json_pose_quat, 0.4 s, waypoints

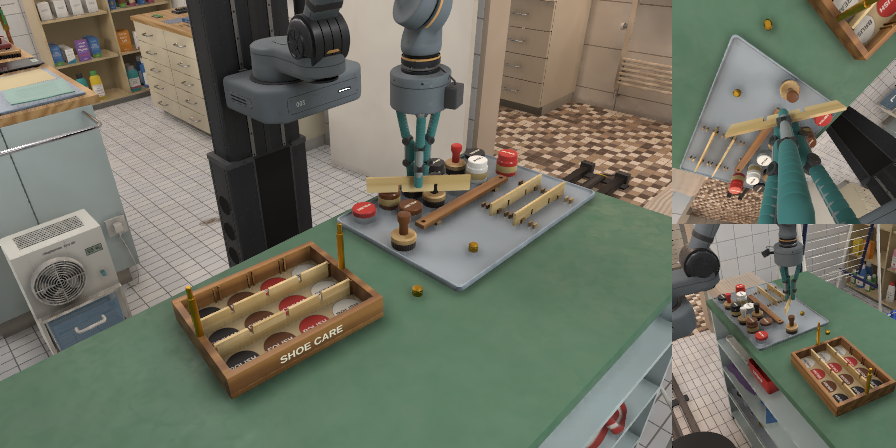R 521 -35 150, 0 1 -100, -23 -97 -1, 11. Base. Camera 1103 -699 602, -66 53 -53, 65 76 -5
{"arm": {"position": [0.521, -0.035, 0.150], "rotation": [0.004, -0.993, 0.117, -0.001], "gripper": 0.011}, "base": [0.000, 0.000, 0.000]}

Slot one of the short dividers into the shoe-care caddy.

{"arm": {"position": [0.515, -0.181, 0.177], "rotation": [0.001, -0.945, 0.326, -0.001], "gripper": 0.009}}
